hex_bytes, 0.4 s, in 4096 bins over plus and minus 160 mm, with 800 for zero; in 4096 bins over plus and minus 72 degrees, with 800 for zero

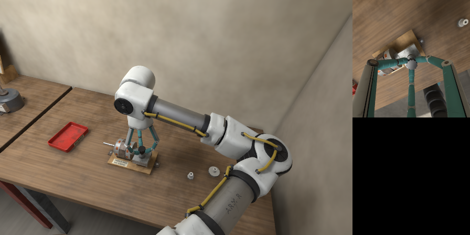R -75 594 446, 0 100 0, 27 0 -96, 21, tips 0 -16 198, 16 9 199, -14 9 199. Base. Camera 703, 6 68 73, 100 -9 0

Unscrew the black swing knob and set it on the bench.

96183175C800800800F778008008007F27FA7F380D7EE7F8800800800
